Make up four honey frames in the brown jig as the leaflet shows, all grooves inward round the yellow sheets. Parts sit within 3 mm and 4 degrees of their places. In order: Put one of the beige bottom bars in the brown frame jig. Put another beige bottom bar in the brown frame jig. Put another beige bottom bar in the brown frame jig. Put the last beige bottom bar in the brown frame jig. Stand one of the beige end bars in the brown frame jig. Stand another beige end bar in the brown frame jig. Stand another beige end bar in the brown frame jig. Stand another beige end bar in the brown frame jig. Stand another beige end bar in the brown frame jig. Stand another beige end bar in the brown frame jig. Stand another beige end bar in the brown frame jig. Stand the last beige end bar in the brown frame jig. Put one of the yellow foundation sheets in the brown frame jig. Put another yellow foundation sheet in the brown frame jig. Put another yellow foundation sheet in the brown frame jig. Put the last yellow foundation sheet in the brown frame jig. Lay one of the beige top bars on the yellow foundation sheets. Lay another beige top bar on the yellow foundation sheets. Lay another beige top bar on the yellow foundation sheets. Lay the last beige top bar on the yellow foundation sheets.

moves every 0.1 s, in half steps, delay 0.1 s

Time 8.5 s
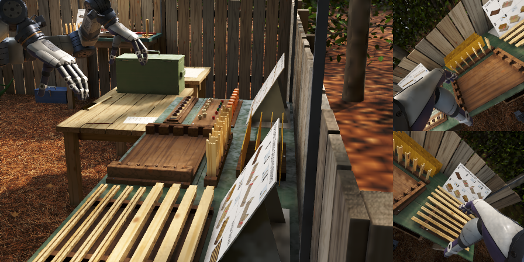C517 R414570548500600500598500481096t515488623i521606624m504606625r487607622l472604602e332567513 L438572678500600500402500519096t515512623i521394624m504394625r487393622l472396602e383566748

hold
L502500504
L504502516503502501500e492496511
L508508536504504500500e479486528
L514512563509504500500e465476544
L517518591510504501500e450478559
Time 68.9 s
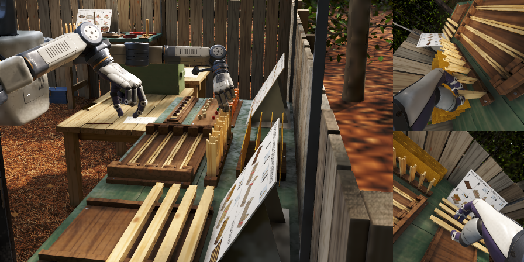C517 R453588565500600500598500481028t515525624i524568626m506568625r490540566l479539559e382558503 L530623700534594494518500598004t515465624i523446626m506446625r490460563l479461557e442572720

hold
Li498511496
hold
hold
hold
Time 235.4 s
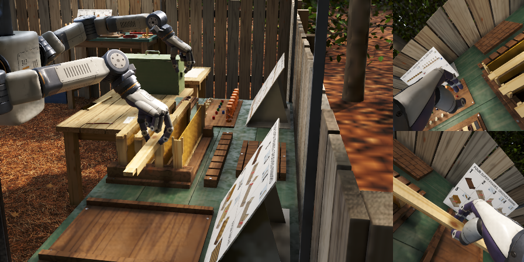C517 R473604566500600500598500481022t515529624i524565625m507565625r490543556l478542551e391560509 L486591739500600501402500519021t515471625i524435625m507435625r490460565l479461560e385552771

R530500614
R529502616
R528502615
R529500616
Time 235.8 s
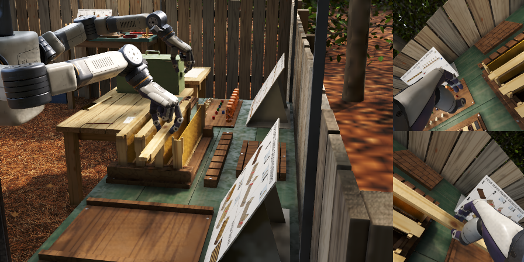C517 R478604586500600500598500481022t515529624i524565625m507565625r490543556l478542551e409558524 L486591739500600501402500519021t515471625i524435625m507435625r490460565l479461560e385552771

R530500614
R531500615
R530502614
R528502615
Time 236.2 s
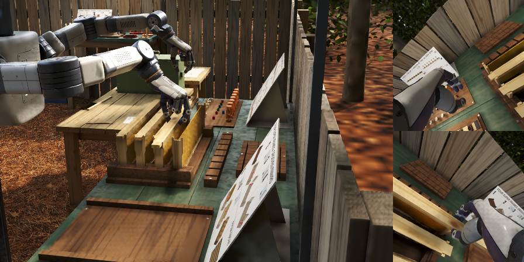C517 R484605610500600500598500481022t515529624i524565625m507565625r490543556l478542551e422558543 L486591739500600501402500519021t515471625i524435625m507435625r490460565l479461560e385552771

R528504615
R530504614497500499500
R530506614
R526506607497500499500
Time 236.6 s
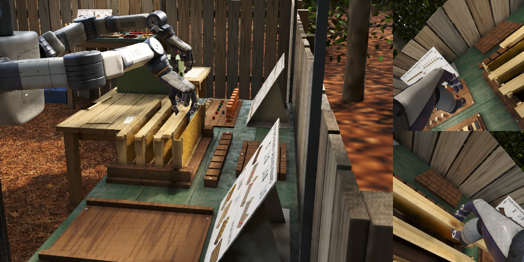C517 R490606633500600499598500481022t515529624i524565625m507565625r490543556l478542551e429558566 L486591739500600501402500519021t515471625i524435625m507435625r490460565l479461560e385552771

R522506595497500499500
R519504574
R514502551
R508500527
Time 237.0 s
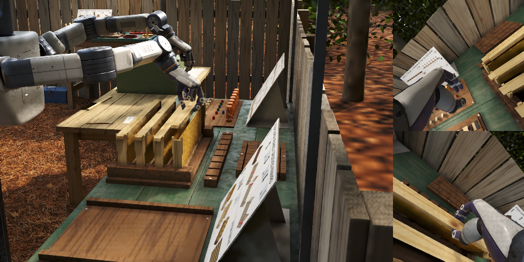C517 R495607651500600497598500481022t515529624i524565625m507565625r490543556l478542551e430558584 L486591739500600501402500519021t515471625i524435625m507435625r490460565l479461560e385552771

R503500510
Rt503520494i498489497
hold
hold
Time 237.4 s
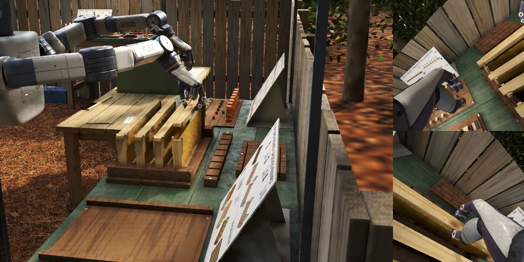C517 R495607653500600497598499481022t516529624i524565625m506565625r490543556l478542551e430558586 L486591739500600501402500519021t515471625i524435625m507435625r490460565l479461560e385552771

Rl501499502
hold
Rl501499502
Rl501498501
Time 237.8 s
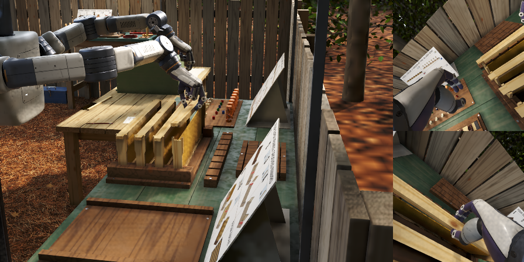C517 R495607653500600497598499481022t516528624i523565625m506565625r490543556l479539553e430558586 L486591739500600500402500519021t515471625i524435625m507435625r490460565l479461560e385552771

hold
Rl501498501
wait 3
R496508497498498501500
R494518497499494498500
R494526497499494498500
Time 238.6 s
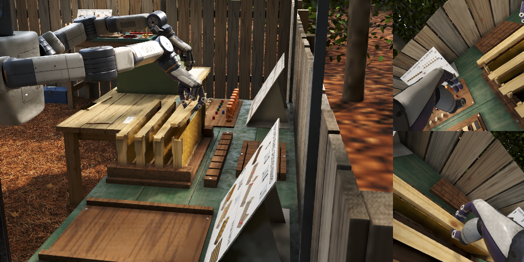C517 R495609653501600497599499484022t516528624i523565625m506565625r490543556l479538553e430559585 L486591739500600500402500519021t515471625i524435625m507435625r490460565l479461560e385552771

R499526498
R502522504502500499500
R502518508504500500500
R500516504504500500500
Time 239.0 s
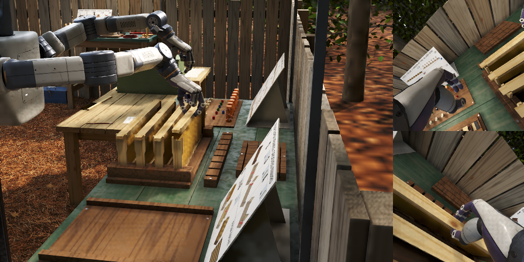C517 R495614654501600498599499484022t516528624i523565625m506565625r490543556l479538553e431562584 L486591739500600500402500519021t515471625i524435625m507435625r490460565l479461560e385552771

R499516498504500500500
R500518496
R499518498502500499500
R500512500
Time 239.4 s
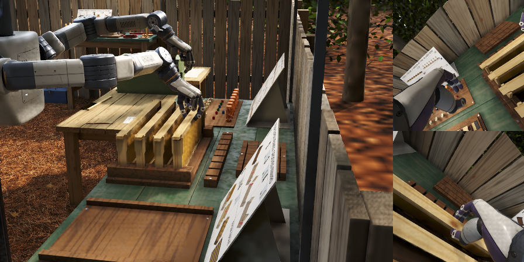C517 R495617653501600500599499484022t516528624i523565625m506565625r490543556l479538553e431564583 L486591739500600501402500519021t515471625i524435625m507435625r490460565l479461560e385552771

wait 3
Rt501510497i499494498m500495498
R500502500t500501500i500499500m500499500
Rt500498500i500502500m500502500
Rt500496500i500505500m500504500
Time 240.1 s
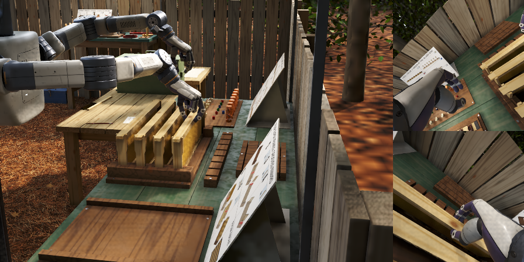C517 R495618653502600500599498484024t516527624i523566625m507565625r490543556l479538553e431564583 L486591739500600500402500519021t515471625i524435625m507435625r490460565l479461560e385552771

Rt500495500i500506500m500506500r500499502l500500501
Rt499496500m500505500r500498505l500500503
Rt499498500i500502500m500503500r500499504
Rr500498506
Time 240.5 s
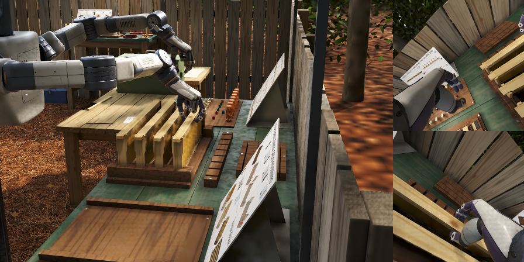C517 R495618653501600500599499484034t516522624i523572625m507571625r490542559l479538555e431564583 L486591739500600500402500519021t515471625i524435625m507435625r490460565l479461560e385552771

Rr500499505l500500502
R500498500
R500492500
R500482500r500500502l501500501
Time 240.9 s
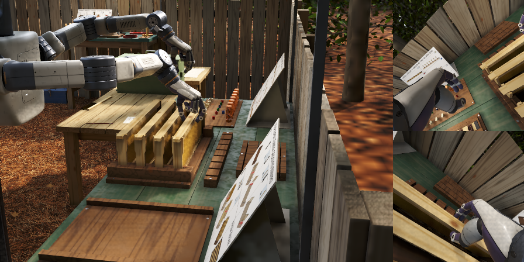C517 R495618653501600500599499484035t515522624i523572625m507572625r490541564l478538558e431564583 L486591739500600500402500519021t515471625i524435625m507435625r490460565l479461560e385552771

R495468496
R488454491l500501501
R474440478
R458436464l500501501
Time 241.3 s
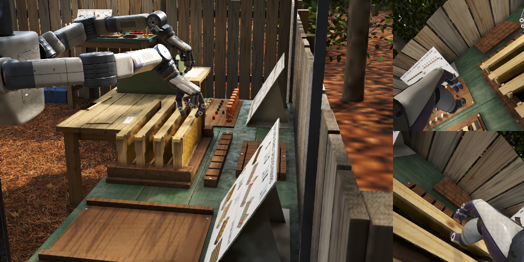C517 R493610652502600500599498484035t515522624i523572625m507572625r490541566l479539559e431559579 L486591739500600500402500519021t515471625i524435625m507435625r490460565l479461560e385552771

R448436455
R445442453
R447446453
R448446455
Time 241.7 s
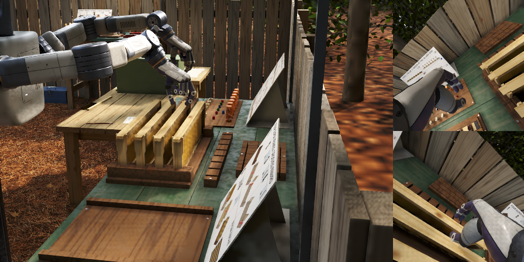C517 R482596642502600500599498484035t515522624i523572625m507572625r490541566l479539560e428552566 L486591739500600500402500519021t515471625i524435625m507435625r490460565l479461560e385552771

R450448459
R452452462
R462462468
R474474478
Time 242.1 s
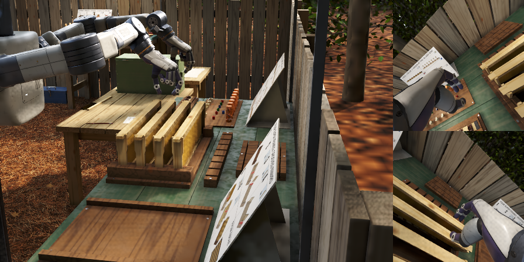C517 R472587634502600500599498484035t515522624i523572625m507572625r490541566l479539560e425546557 L485591739500600500402500519021t515471625i524435625m507435625r490460565l479461560e385552771

R486486487
hold
hold
R500500500
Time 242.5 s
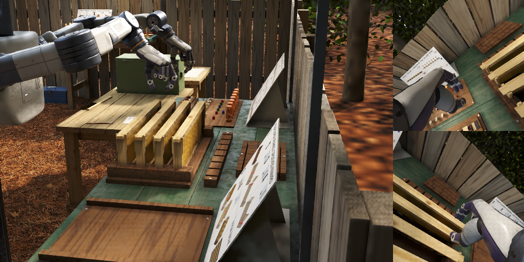C517 R470585632502600500599498484035t515522624i523572625m507572625r490541566l479539560e424545555 L486591739500600500402500519021t515471625i524435625m507435625r490460565l479461560e385552771

hold
hold
hold
hold
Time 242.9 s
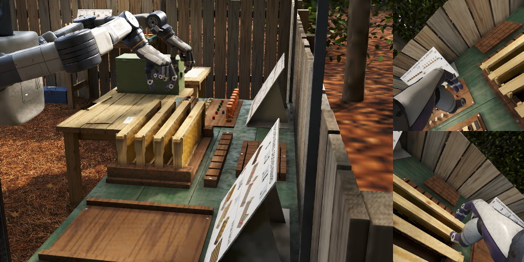C517 R470585632501600500599499484035t515522624i523572625m507572625r490541566l479539560e424545555 L486591739500600500402500519021t515471625i524435625m507435625r490460565l479461560e385552771

hold
hold
hold
hold
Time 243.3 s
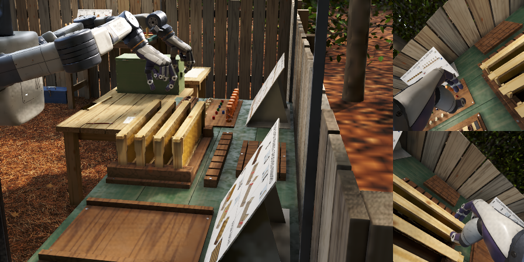C517 R470585632501600500599499484035t515522624i523572625m507572625r490541566l479539560e424545555 L486591739500600500402500519021t515471625i524435625m507435625r490460565l479461560e385552771

done
